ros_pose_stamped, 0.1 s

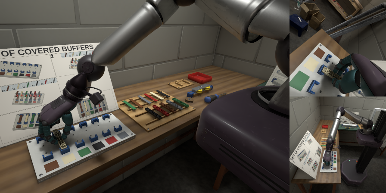R 453 385 31, 11 2 -99, -9 100 1, 10, tips 15 34 124, 24 59 125, 7 60 125, -10 43 56, -22 41 51. Base. Camera -33 405 398, 74 -50 -45, -53 -85 6
pose: {position: {x: 0.4535, y: 0.3850, z: 0.0307}, orientation: {x: -0.047, y: 0.997, z: 0.005, w: 0.056}}
gripper: {position: 0.0101}
thumb: {thumb_x: 0.0151, thumb_y: 0.0345, thumb_z: 0.1236}
index: {index_x: 0.0239, index_y: 0.0592, index_z: 0.1249}
middle: {middle_x: 0.0065, middle_y: 0.0600, middle_z: 0.1245}
ring: {ring_x: -0.0101, ring_y: 0.0432, ring_z: 0.0557}
little: {little_x: -0.0218, little_y: 0.0415, little_z: 0.0506}
base: {forward: 0.0000, left: 0.0000, turn_left: 0.000}

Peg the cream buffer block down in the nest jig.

pose: {position: {x: 0.4522, y: 0.3845, z: 0.0267}, orientation: {x: -0.047, y: 0.998, z: 0.004, w: 0.034}}
gripper: {position: 0.0000}
thumb: {thumb_x: 0.0170, thumb_y: 0.0498, thumb_z: 0.1182}
index: {index_x: 0.0225, index_y: 0.0516, index_z: 0.1222}
middle: {middle_x: 0.0060, middle_y: 0.0534, middle_z: 0.1217}
ring: {ring_x: -0.0102, ring_y: 0.0435, ring_z: 0.0555}
little: {little_x: -0.0211, little_y: 0.0407, little_z: 0.0512}
base: {forward: 0.0001, left: 0.0000, turn_left: 0.000}
